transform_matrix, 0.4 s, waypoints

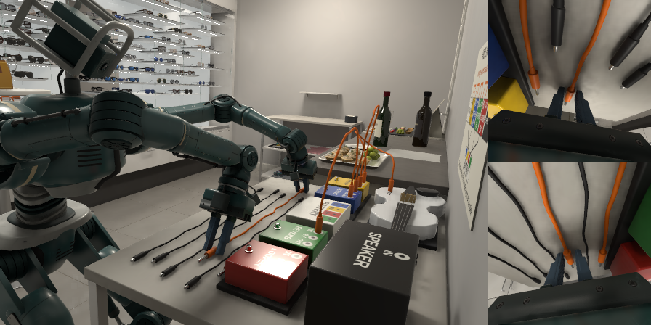R 470 -85 835, -9 -49 -87, 98 -18 0, 21. L 572 453 835, 10 49 -87, -98 19 -1, 21. Base. Camera 734 -720 1179, -30 93 -22, 95 32 4
right matrix: 0.161 0.983 -0.090 0.470 0.851 -0.184 -0.492 -0.085 -0.500 0.003 -0.866 0.835; gripper: 0.021
left matrix: -0.160 -0.982 0.098 0.572 -0.850 0.188 0.491 0.453 -0.501 -0.005 -0.865 0.835; gripper: 0.021
base: 0.000 0.000 0.000

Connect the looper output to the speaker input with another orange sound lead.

right matrix: 0.159 0.983 -0.090 0.470 0.851 -0.183 -0.492 -0.086 -0.500 0.001 -0.866 0.833; gripper: 0.000
left matrix: -0.160 -0.982 0.099 0.572 -0.851 0.188 0.491 0.453 -0.501 -0.005 -0.866 0.833; gripper: 0.000
